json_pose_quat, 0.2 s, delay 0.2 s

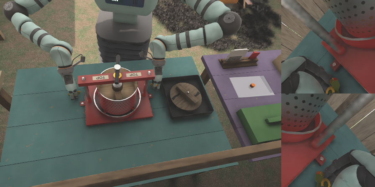R 504 -185 20, 0 1 -100, 96 29 1, 12, tips 13 27 104, 18 50 105, 4 52 105. L 412 184 21, 0 0 -100, -98 -19 0, 11, tips 14 -26 104, 18 -48 105, 3 -52 106. Base. Camera 931 62 775, -52 6 -85, -5 99 10
{"right": {"position": [0.504, -0.185, 0.020], "rotation": [0.001, -0.596, -0.803, -0.004], "gripper": 0.012, "thumb": [0.013, 0.027, 0.104], "index": [0.018, 0.050, 0.105], "middle": [0.004, 0.052, 0.105]}, "left": {"position": [0.412, 0.184, 0.021], "rotation": [0.001, -0.770, 0.638, -0.001], "gripper": 0.011, "thumb": [0.014, -0.026, 0.104], "index": [0.018, -0.048, 0.105], "middle": [0.003, -0.052, 0.106]}, "base": [0.000, 0.000, 0.000]}

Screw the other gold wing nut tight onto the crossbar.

{"right": {"position": [0.503, -0.186, 0.092], "rotation": [0.001, -0.586, -0.810, -0.004], "gripper": 0.000, "thumb": [0.014, 0.043, 0.099], "index": [0.017, 0.040, 0.101], "middle": [0.004, 0.048, 0.103]}, "left": {"position": [0.413, 0.183, 0.093], "rotation": [0.000, -0.760, 0.650, 0.000], "gripper": 0.000, "thumb": [0.014, -0.038, 0.101], "index": [0.017, -0.042, 0.103], "middle": [0.003, -0.045, 0.103]}}
